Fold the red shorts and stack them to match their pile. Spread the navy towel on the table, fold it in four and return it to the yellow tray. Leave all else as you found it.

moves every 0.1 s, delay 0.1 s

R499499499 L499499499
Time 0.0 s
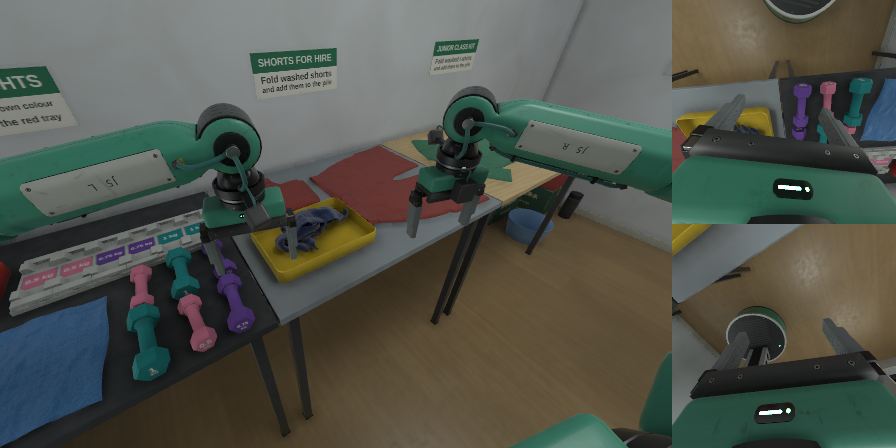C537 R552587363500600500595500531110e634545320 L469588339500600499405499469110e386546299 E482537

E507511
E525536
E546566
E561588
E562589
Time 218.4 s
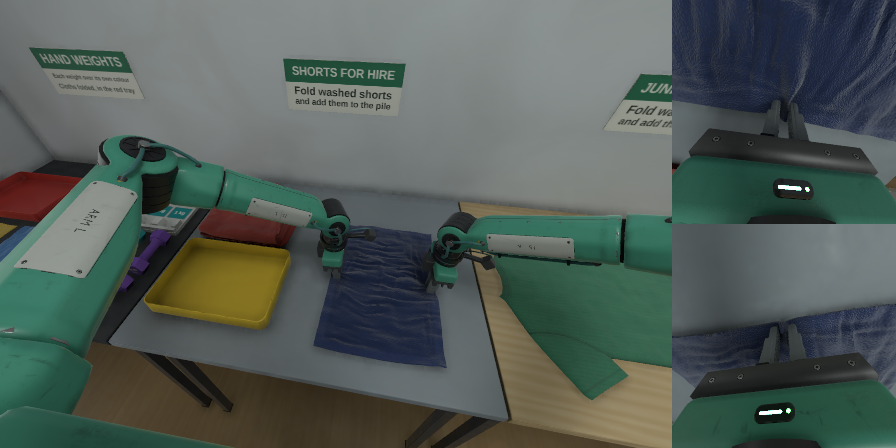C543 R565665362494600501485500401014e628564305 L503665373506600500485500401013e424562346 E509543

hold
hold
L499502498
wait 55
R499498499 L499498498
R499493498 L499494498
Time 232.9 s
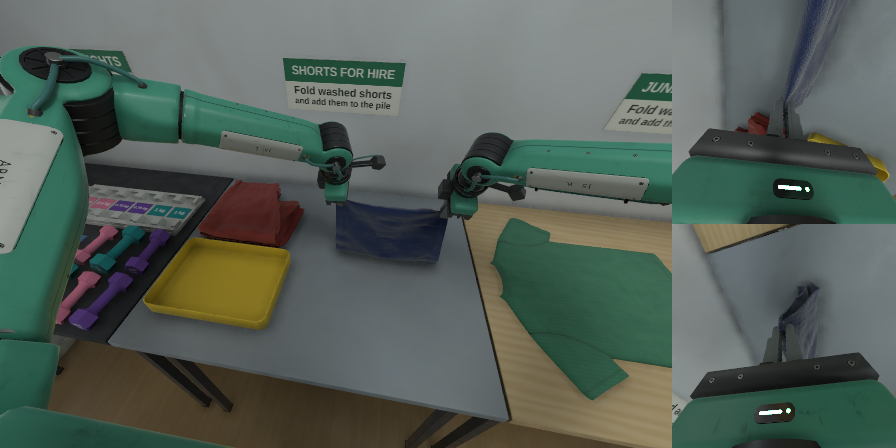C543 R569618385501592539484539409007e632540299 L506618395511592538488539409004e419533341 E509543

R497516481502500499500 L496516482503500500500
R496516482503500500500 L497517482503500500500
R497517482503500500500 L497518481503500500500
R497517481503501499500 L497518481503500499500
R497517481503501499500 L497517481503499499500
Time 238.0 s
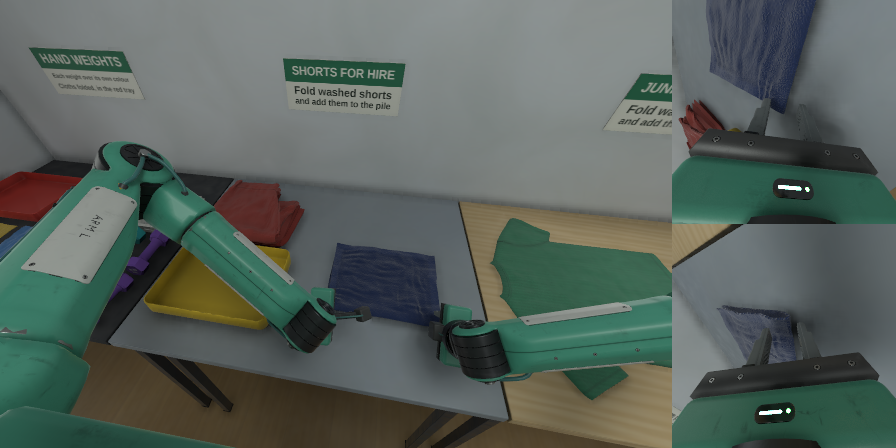C543 R561660332504580559485559421039e641572291 L498660343513580558492559420039e421565345 E509543

R498497490499500500500 L499497491
R498496492499500500500 L499496492499500501500
R498495493498500501503 L498495493498500501503
R499492494498500501500 L498492494498501500500e499490500
R499489494498500501500 L498489494498501499500
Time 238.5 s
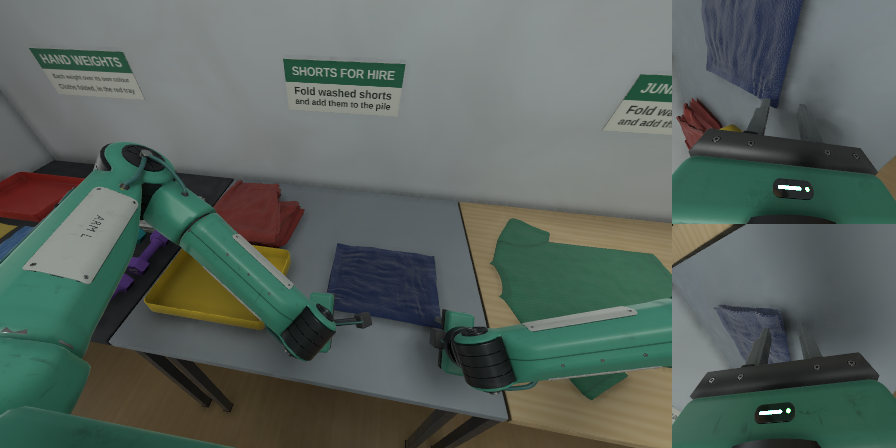C543 R561658328504582557484557420042e642572290 L497658338513582556491558419042e421565345 E509543

R498486494497500500500 L499487494497500500500
R498486495497500500500 L499486495497500500500
R499491497 L499490496498500500500
R500496498500500500503
hold
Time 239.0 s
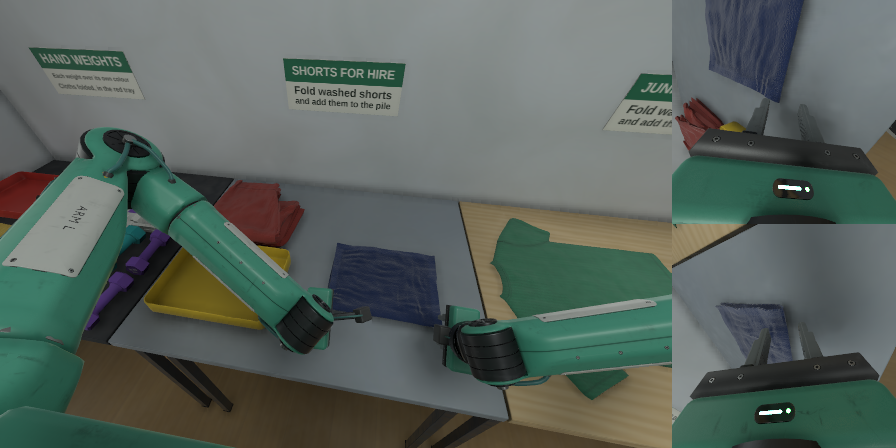C543 R560652326503584554484554417042e643568289 L497652336513584553491554416042e419559345 E509543

hold
hold
hold
R498494498498499501500 L499494498499499500503
R498488498497497501500e501484499 L500488497497498499504
R499486501495493499500e502478499 L501485498496495496500
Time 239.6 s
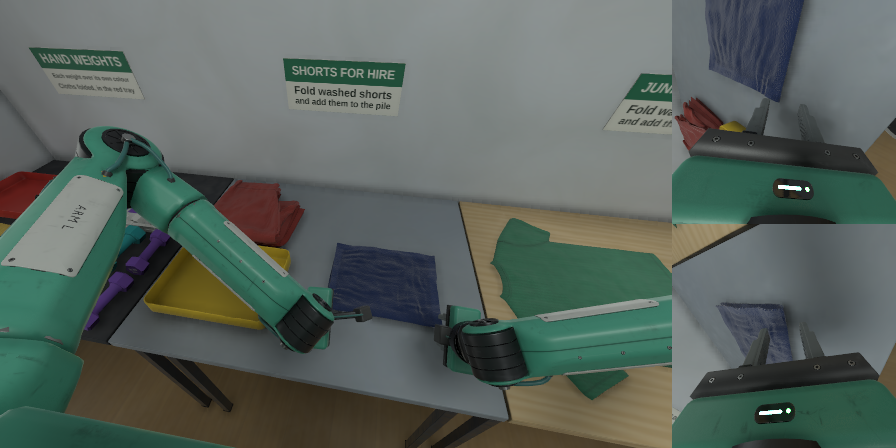C543 R560651326503585553484553417045e644567289 L497651336513584552491553416043e419558345 E509543

R500487505494490498503 L502486499496492494500
R501487511493488498500 L503486501496490493500
R502487515493488498500 L504486502496489493500
R502487520493488498500 L505486502495489493500
R503487523493487498500 L505487502495489493503e494496498
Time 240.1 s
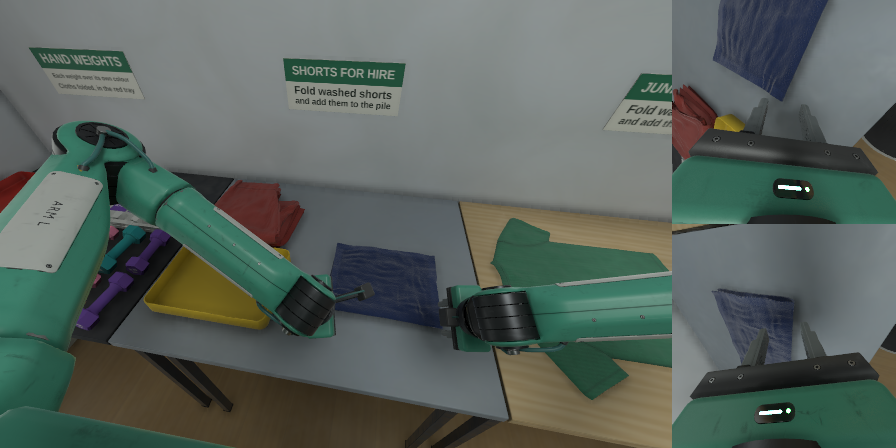C543 R561645329497589545499545411048e645555287 L498645336514587548507547412046e414556344 E509543

R503488525494487497500e497486502 L506488503496488493500
R503491525493487497503e497492504 L507489503496488493500
R503494525493486498500 L508492502495489493500
R501495525493486498500 L508495503495489493500
R500498524493485497500 L508498503496487493500
